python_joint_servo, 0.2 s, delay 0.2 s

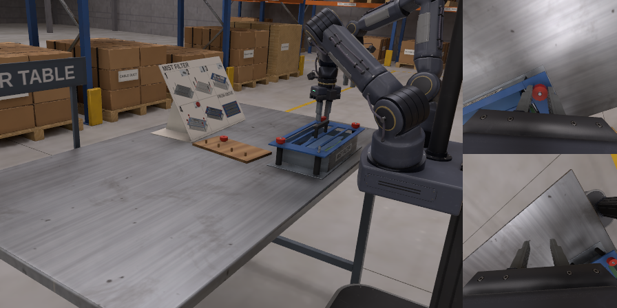R joints 10 10 -15 98 -18 65 -73, 390 -414 192, 0 0 -100, -82 57 0, 39. L joints -27 63 33 80 -47 67 -134, 400 -161 92, 1 -1 -100, -51 -86 1, 27. Torso joints 540. Base. Camera -144 1409 491, 49 -81 -33, -85 -53 5
right.servo_j([0.173, 0.180, -0.259, 1.707, -0.306, 1.129, -1.273])
right.gripper.move(0.039)
left.servo_j([-0.477, 1.099, 0.577, 1.400, -0.817, 1.175, -2.340])
left.gripper.move(0.027)
torso.move(0.540)
base.move(0.000, 0.000, 0.000)

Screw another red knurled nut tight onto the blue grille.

left.servo_j([-0.476, 1.100, 0.577, 1.399, -0.816, 1.177, -2.341])
left.gripper.move(0.042)
